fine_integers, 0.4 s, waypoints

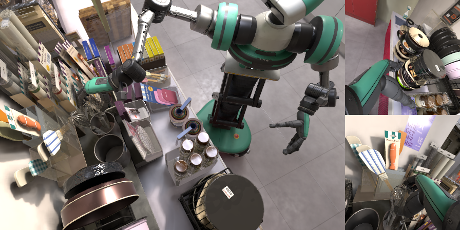R 499 -631 1311, 34 -29 -89, 8 -94 34, 54, tips 15 11 124, 21 80 125, 4 79 125, -13 75 121, -27 77 109. L 443 85 1195, 43 -77 -47, -71 -61 35, 96, tips 15 12 123, 21 -106 124, 4 -106 125, -13 -107 122, -28 -104 102. Camera 799 -276 2006, -42 -8 -90, -20 98 0
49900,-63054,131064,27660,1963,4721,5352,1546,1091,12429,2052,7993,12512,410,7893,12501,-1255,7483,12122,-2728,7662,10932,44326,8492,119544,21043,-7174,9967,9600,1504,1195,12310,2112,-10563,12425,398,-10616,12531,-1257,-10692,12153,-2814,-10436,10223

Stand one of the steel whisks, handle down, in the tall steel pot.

55785,-60975,138480,28243,3192,5151,3852,1577,2211,12351,2087,7233,12446,367,7582,12417,-1246,7342,12088,-2725,7646,10932,44339,8508,119510,21045,-7171,9968,9600,1503,1195,12310,2112,-10563,12425,398,-10616,12531,-1257,-10692,12153,-2815,-10436,10223
